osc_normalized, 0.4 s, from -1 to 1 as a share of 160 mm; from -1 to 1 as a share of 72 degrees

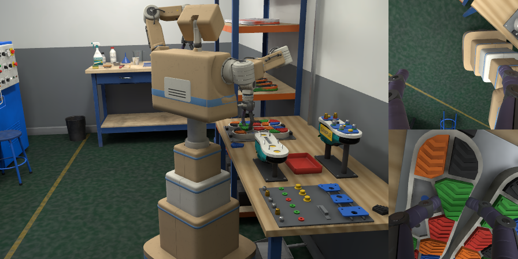R 299 -85 56, 0 0 -100, 34 94 0, 34, tips 0 -25 146, 0 25 147. L 286 373 385, 0 0 -100, 0 -100 0, 126, tips 0 75 146, 0 -74 147. Base. Camera -1219 -1316 649, 64 70 -30, 73 -68 -2

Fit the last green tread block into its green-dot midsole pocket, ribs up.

[-0.003, -0.014, -0.002, 0.000, 0.000, 0.000, 0.70, 0.000, 0.000, 0.000, 0.000, 0.000, 0.000, 0.000, 0.000, 0.000, 0.000, 0.000, 0.000, -1.00, 0.000, 0.000, 0.000, 0.000, 0.000, 0.000, 0.000, 0.000, 0.000]
